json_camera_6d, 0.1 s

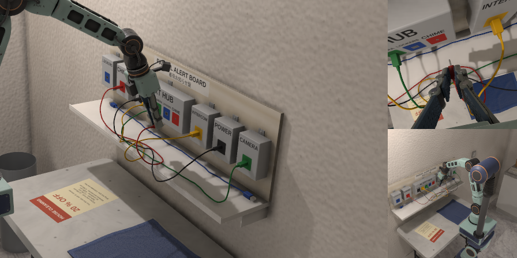R -116 -24 1775, 23 78 58, 56 38 -73, 10. Base. Camera 835, 7 -91 -41
{"arm": {"position": [-0.116, -0.024, 1.775], "rotation": [0.793, -0.498, 0.351, 0.563, 0.378, -0.735], "gripper": 0.010}, "base": [0.000, 0.000, 0.000]}

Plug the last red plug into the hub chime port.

{"arm": {"position": [-0.101, -0.034, 1.793], "rotation": [0.772, -0.514, 0.373, 0.594, 0.377, -0.711], "gripper": 0.000}, "base": [0.000, 0.000, 0.000]}
